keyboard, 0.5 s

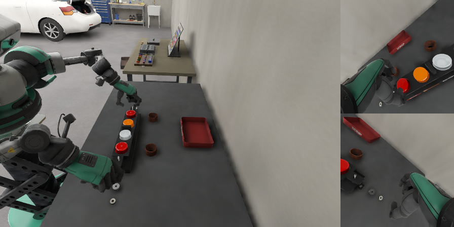R -170 466 290, 1 100 0, 100 -1 3, 32, tips 16 14 110, 16 79 112, 6 44 74, -10 40 66, -22 39 60. L -177 474 704, 0 100 0, -100 0 -3, 29, tips 16 -15 108, 17 -76 108, 6 -44 74, -10 -41 67, -21 -39 60. Base. Camera 596, 3 58 81, 100 -5 0

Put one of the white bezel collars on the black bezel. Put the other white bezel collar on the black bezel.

R> d2 f41 w7 x13 thumb 1 4 -1 index 1 -7 0 L> a4 w111 x11 thumb 0 -1 0 index 0 5 0
